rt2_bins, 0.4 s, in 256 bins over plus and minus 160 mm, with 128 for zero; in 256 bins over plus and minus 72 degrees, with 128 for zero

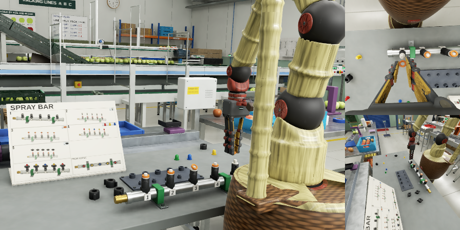R 360 -64 996, 0 0 -100, 1 100 0, 21. Base. Camera -601 763 1337, 85 -50 -18, -50 -87 4

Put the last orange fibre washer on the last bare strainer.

0 121 128 123 128 128 128 223 128 128 128
